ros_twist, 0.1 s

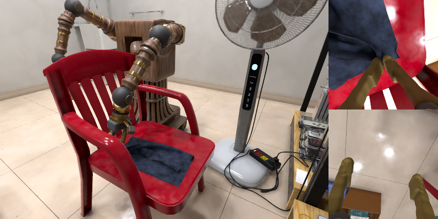R 475 -239 452, 0 0 -100, 0 100 0, 100. L 607 322 392, 17 -7 -98, 98 -3 18, 2. Camera 987 797 826, -75 -50 -42, -56 83 0

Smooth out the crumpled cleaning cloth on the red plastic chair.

right_twist: {linear: {x: 0.000, y: 0.000, z: 0.000}, angular: {x: 0.00, y: 0.00, z: 0.00}}
right_gripper: {position: 0.100}
left_twist: {linear: {x: 0.000, y: 0.000, z: 0.000}, angular: {x: 0.00, y: 0.00, z: 0.00}}
left_gripper: {position: 0.000}
